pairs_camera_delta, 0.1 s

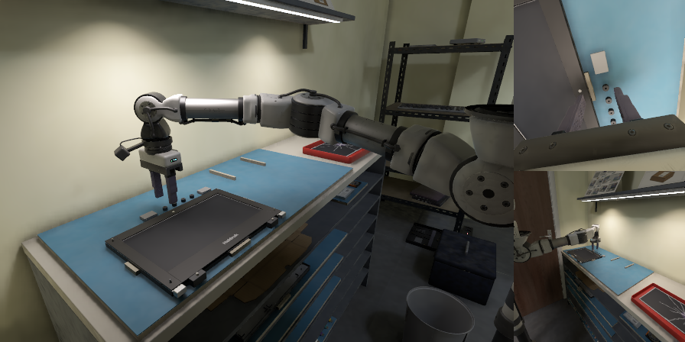R -235 63 730, 3 94 35, -79 -20 58, 50. Base. Camera 376, -2 -93 -36

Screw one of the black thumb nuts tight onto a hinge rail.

position x=-9 y=-2 z=+7 rotation rx=+0.4 ry=-0.2 rz=+0.3 | base forward=+0 left=+0 turn_left=+0.0
